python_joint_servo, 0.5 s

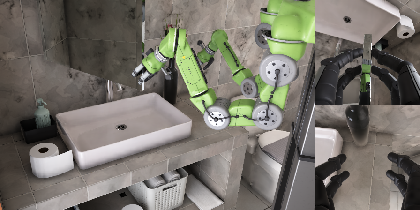R joints 40 -29 66 94 39 -117 126, 425 -487 287, 43 -37 -82, -60 -80 4, 73, tips 18 -45 146, 18 44 147, -18 44 147, -18 -44 147. L joints -6 1 62 89 69 -144 -39, 581 89 434, 61 -27 -75, 37 93 -3, 11, tips 18 12 147, 18 -14 146, -18 -14 146, -18 13 146. Torso joints 788. Camera 216 1265 945, 21 -86 -46, -97 -25 3
right.servo_j([0.698, -0.512, 1.155, 1.634, 0.685, -2.049, 2.197])
right.gripper.move(0.073)
right.move_thumb(0.018, -0.045, 0.146)
right.move_index(0.018, 0.044, 0.147)
right.move_middle(-0.018, 0.044, 0.147)
right.move_ring(-0.018, -0.044, 0.147)
left.servo_j([-0.113, 0.019, 1.080, 1.549, 1.204, -2.505, -0.688])
left.gripper.move(0.011)
left.move_thumb(0.018, 0.012, 0.147)
left.move_index(0.018, -0.014, 0.146)
left.move_middle(-0.018, -0.014, 0.146)
left.move_ring(-0.018, 0.013, 0.146)
torso.move(0.788)

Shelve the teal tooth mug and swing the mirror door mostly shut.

right.servo_j([0.701, -0.514, 1.156, 1.636, 0.688, -2.048, 2.195])
right.gripper.move(0.072)
right.move_ring(-0.018, -0.045, 0.147)
left.servo_j([-0.547, 0.053, 1.066, 1.517, 0.755, -2.475, -0.376])
left.gripper.move(0.000)
left.move_thumb(0.018, 0.001, 0.142)
left.move_index(0.018, 0.002, 0.139)
left.move_middle(-0.018, 0.003, 0.139)
left.move_ring(-0.018, -0.002, 0.139)
